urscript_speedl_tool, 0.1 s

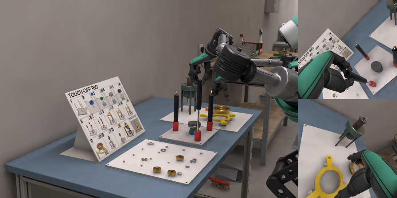R 374 450 1905, 0 100 0, -47 0 88, 96, tips 15 -12 123, 21 106 124, 4 106 125, -13 107 122, -28 104 102. L 222 309 1590, 0 100 0, 79 0 -61, 14, tips 15 -32 125, 24 -62 125, 6 -61 125, -10 -42 56, -22 -41 51. Base. Camera 587, 0 24 97, 100 -1 0

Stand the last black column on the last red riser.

speedl(in_tool([0.000, 0.000, 0.000, 0.00, 0.00, 0.00]), a=5) # right
rq_move(0) # right
set_thumb([0.000, 0.000, 0.000]) # right
set_index([0.000, 0.000, 0.000]) # right
set_middle([0.000, 0.000, 0.000]) # right
set_ring([0.000, 0.000, 0.000]) # right
set_little([0.000, 0.000, 0.000]) # right
speedl(in_tool([0.000, -0.005, 0.184, 0.00, 0.00, 0.00]), a=5) # left
rq_move(254) # left
set_thumb([0.000, 0.000, 0.000]) # left
set_index([0.000, 0.000, 0.000]) # left
set_middle([0.000, 0.000, 0.000]) # left
set_ring([0.000, 0.000, 0.000]) # left
set_little([0.000, 0.000, 0.000]) # left
set_base([0.000, 0.000, 0.00])
